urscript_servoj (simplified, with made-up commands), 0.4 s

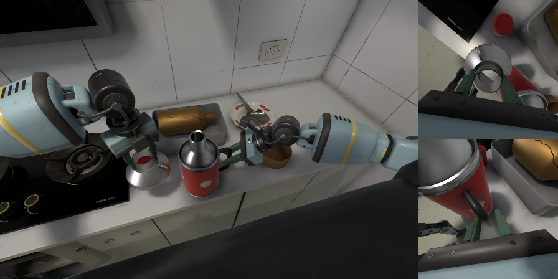R joints 64 59 -71 110 -93 39 -31, 454 -176 104, 27 66 -70, 93 -36 1, 31. L joints 99 25 -87 100 -95 91 103, 451 77 199, 0 -1 -100, 48 -88 0, 54. Torso joints 489. Base. Head -16 49. Camera 126 -21 609, 63 -18 -76, -27 -96 0
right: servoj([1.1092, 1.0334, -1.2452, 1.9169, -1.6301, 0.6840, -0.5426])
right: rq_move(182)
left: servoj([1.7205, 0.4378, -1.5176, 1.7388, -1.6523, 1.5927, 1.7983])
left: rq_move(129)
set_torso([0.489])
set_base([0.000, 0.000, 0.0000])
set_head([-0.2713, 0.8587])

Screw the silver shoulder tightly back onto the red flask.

right: servoj([1.1072, 1.0249, -1.2465, 1.9099, -1.6334, 0.6831, -0.5461])
right: rq_move(254)
left: servoj([1.8513, 0.3778, -1.4221, 1.6898, -1.5152, 1.7299, 2.0847])
left: rq_move(151)
